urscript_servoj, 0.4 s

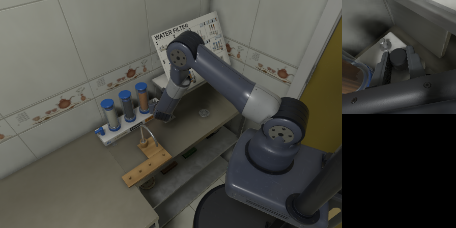R joints 3 71 85 -114 45 -25, 616 -175 835, 51 -68 -52, -80 -60 0, 26. Torso joints 572. Base. Camera 141 544 1614, 35 -62 -71, -89 -46 -3
servoj([0.0559, 1.2457, 1.4832, -1.9955, 0.7920, -0.4396])
rq_move(194)
set_torso([0.572])
set_base([0.000, 0.000, 0.0000])

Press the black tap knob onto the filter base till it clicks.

servoj([0.0615, 1.2813, 1.4611, -2.0017, 0.7743, -0.4329])
rq_move(224)
set_torso([0.570])
